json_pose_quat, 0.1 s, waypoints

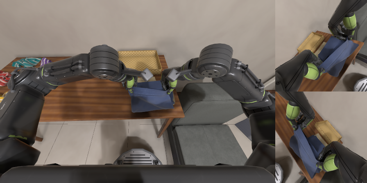R 383 -131 1004, -7 1 -100, 91 40 -6, 1, tips 13 30 126, 20 46 119, 5 46 114, -13 57 122, -28 49 109. L 378 23 1005, -7 -3 -100, -94 34 6, 0, tips 13 -40 123, 22 -50 126, 3 -49 127, -13 -47 121, -28 -49 109. Base. Head 0 52. Camera 98 -1 1352, 62 0 -79, 0 -100 0
{"right": {"position": [0.383, -0.131, 1.004], "rotation": [0.031, -0.546, -0.837, 0.014], "gripper": 0.001, "thumb": [0.013, 0.030, 0.126], "index": [0.020, 0.046, 0.119], "middle": [0.005, 0.046, 0.114], "ring": [-0.013, 0.057, 0.122], "little": [-0.028, 0.049, 0.109]}, "left": {"position": [0.378, 0.023, 1.005], "rotation": [0.038, 0.573, -0.819, -0.008], "gripper": 0.000, "thumb": [0.013, -0.040, 0.123], "index": [0.022, -0.050, 0.126], "middle": [0.003, -0.049, 0.127], "ring": [-0.013, -0.047, 0.121], "little": [-0.028, -0.049, 0.109]}, "base": [0.000, 0.000, 0.000], "head": [0.000, 0.906]}

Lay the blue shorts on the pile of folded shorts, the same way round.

{"right": {"position": [0.388, -0.132, 1.007], "rotation": [0.024, -0.546, -0.838, 0.013], "gripper": 0.000, "thumb": [0.013, 0.044, 0.123], "index": [0.020, 0.042, 0.117], "middle": [0.005, 0.040, 0.111], "little": [-0.028, 0.050, 0.109]}, "left": {"position": [0.384, 0.023, 1.009], "rotation": [0.033, 0.573, -0.819, -0.004], "thumb": [0.022, -0.078, 0.099], "index": [0.017, -0.023, 0.110], "middle": [0.006, -0.034, 0.117], "ring": [-0.013, -0.047, 0.122], "little": [-0.028, -0.050, 0.109]}, "head": [0.002, 0.905]}
